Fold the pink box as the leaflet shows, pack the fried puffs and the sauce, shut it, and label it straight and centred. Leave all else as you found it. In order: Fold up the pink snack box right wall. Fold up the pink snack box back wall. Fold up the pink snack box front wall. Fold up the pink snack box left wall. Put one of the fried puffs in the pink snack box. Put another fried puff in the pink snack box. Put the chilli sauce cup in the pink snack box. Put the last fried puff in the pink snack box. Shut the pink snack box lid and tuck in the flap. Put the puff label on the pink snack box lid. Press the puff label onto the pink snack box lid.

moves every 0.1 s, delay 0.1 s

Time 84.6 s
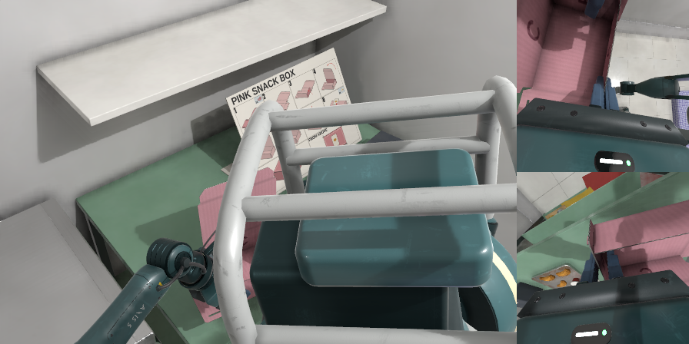C540 R517706426487596525411500455012e596670408 L493706400555579525546496411001e427672320

hold
hold
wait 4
L502500501499500500519
hold
L502500501500500500500
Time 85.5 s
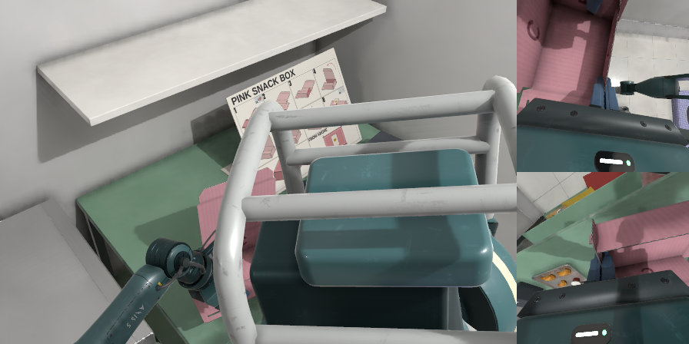C540 R517706426488596525411501455001e597670408 L492706400555580525546496411001e427671320

hold
L500500500
hold
L495494497
L484478492
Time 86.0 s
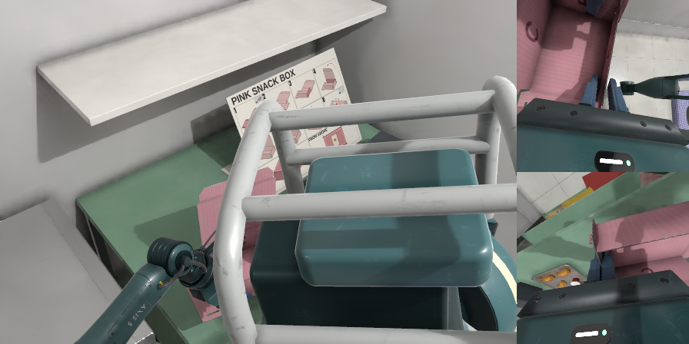C540 R517705426487596525411500455001e596670408 L493706400555580525546496411020e427671321

L473470490501500500480
L467482491502500498500
L463501494503500497500
L459515497504500496500
L457522498504500495500
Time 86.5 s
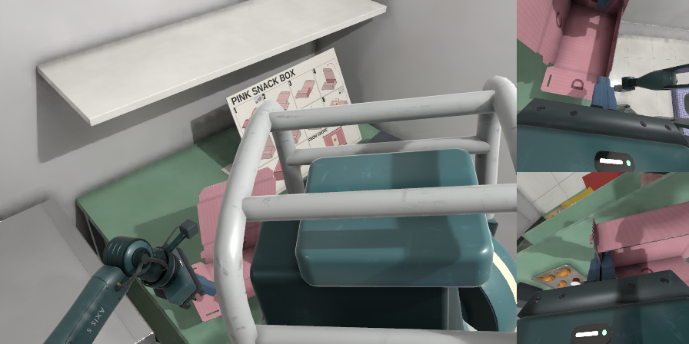C540 R517706426487596525411500455001e596670408 L476699396557577528546498411000e418668313

L457524499505500495500
L465527500504501496500
L482535502502500498500
L501537506
L517526510501500500500
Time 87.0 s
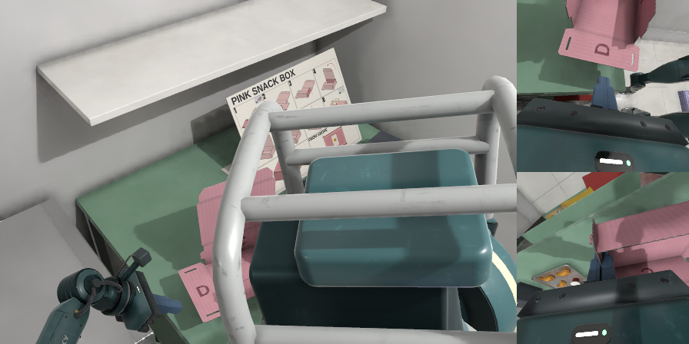C540 R517706426487596525411500455001e596670408 L460715396563571532546500411000e418674304

L522510512
L518493510
L512479506
L510471504
L511470505
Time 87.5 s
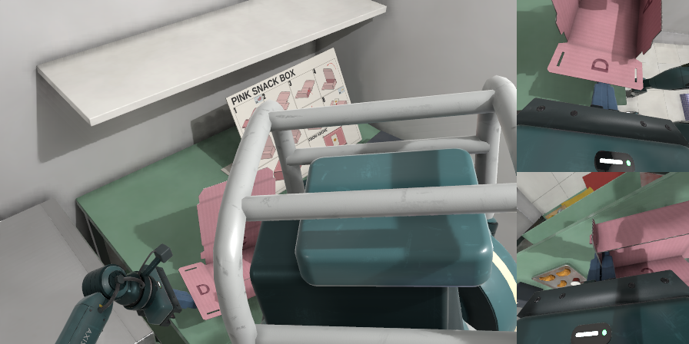C540 R517706426487596525411500455001e596670408 L468713401563571533546500411000e421676309

L514473508
L517480509
L517488508
L513494507
L506498504
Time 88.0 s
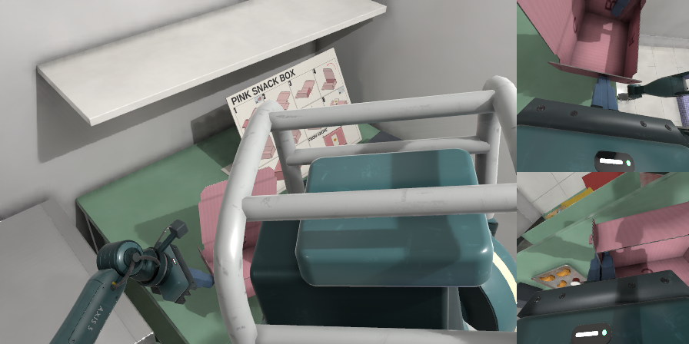C540 R517705426487596525411500455001e597670408 L477702405563571532546500411000e422671314

hold
hold
B500499500
B500497500
B499493501
B499488502
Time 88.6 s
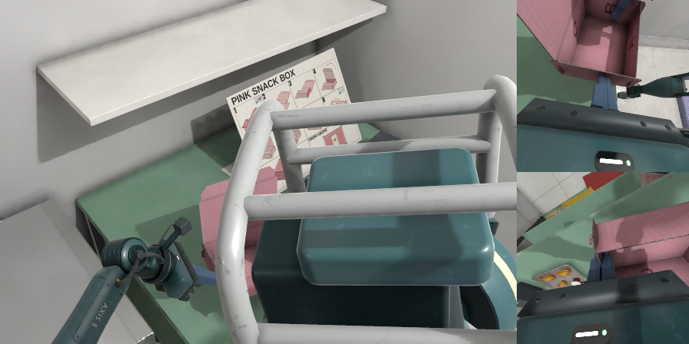C540 R518705427487596525411500455001e597670409 L478702406563571533546500411000e423671316

B499484503
B499480503
B498476504
B498473505
B498470505
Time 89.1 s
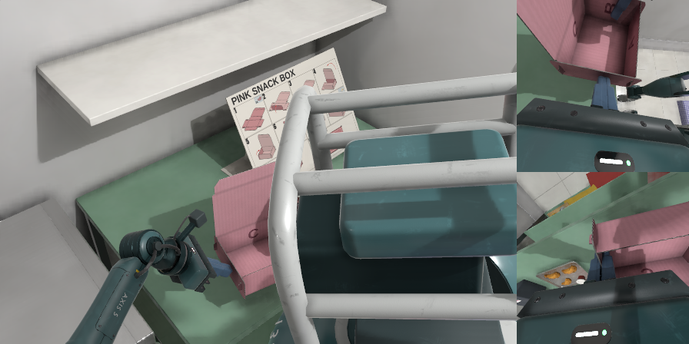C540 R525705433487596525411500453001e603670415 L485702412563571533547500412000e430671320

B498468505
B498466506
B498464506
B497464506
B497463506
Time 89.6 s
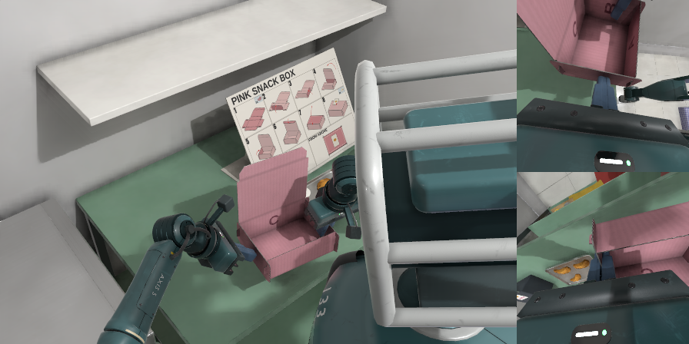C540 R537706444487596524413500452001e615670428 L497702422562571535549500413000e444671329

B497463506
B498463506
B498463506
B498465506
B498468505
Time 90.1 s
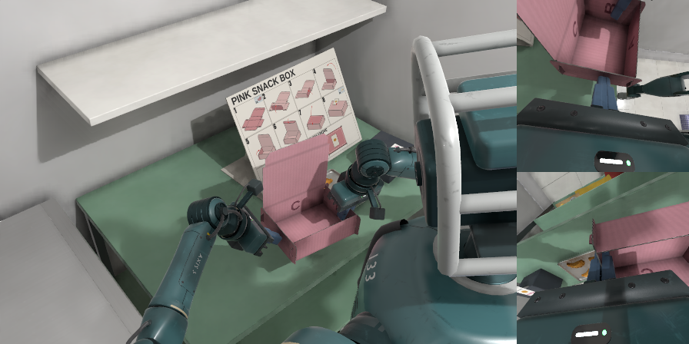C540 R550706457486596524414500450001e629670442 L511702434561571536551500414000e460671340

B498470505
B498473505
B498476504
B498479503
B499483503
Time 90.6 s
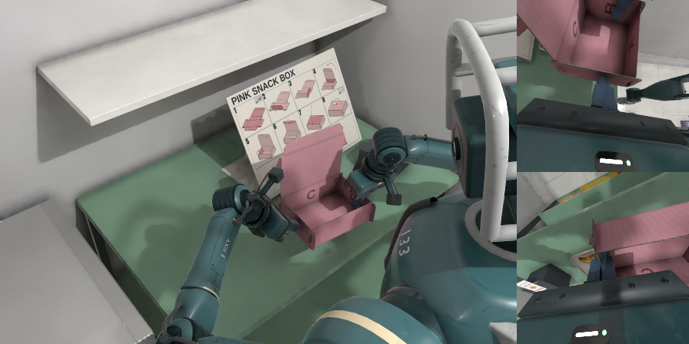C540 R559706466485596524415500448001e639670454 L521702443560571537552500415000e472671348

B499487502
L500500500 B499492501
B500496501
hold
hold
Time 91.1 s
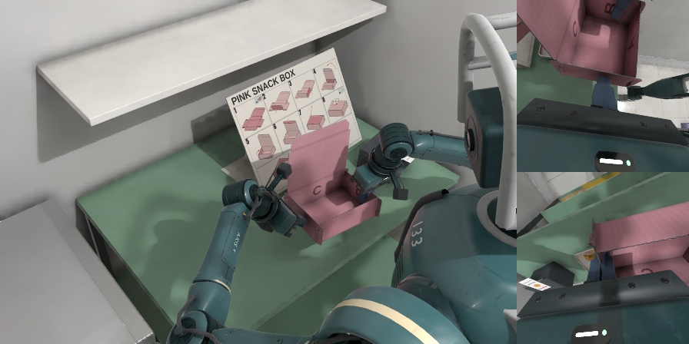C540 R562705469485596524415500447001e643670458 L524702446560571538553500415000e477671351

hold
hold
hold
R496500499500499500500 L499500497500500500526
R478502496500491500500 L493497481501500499500
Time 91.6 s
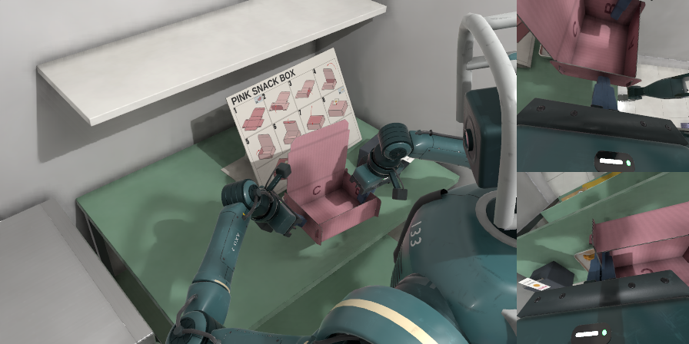C540 R562706469485596524415500447001e643670458 L524702445560571538553500415000e477671351

R458504493500483499500 L487494464501499498500
R448504490501480499500 L485492456501499497500
R448505490501481499500 L488491455502500497500
R451508491501482499500 L489490456503500497500
R454511492502484498500 L488490456502500496500
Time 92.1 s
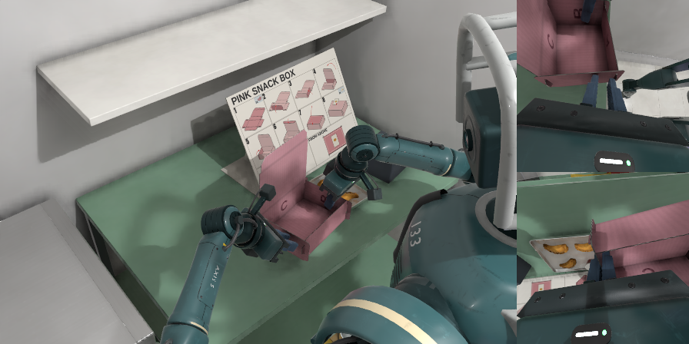C540 R539708466479596517436500423001e625676460 L516699425561568541555501416022e470672332

R465518494502488499500 L485492455501500497500
R478526496501493500500 L485492455501500498500
R488531498 L485492455502499498500
R494531499500499500500 L484492456502499497500
R497527499 L484492455501500497500
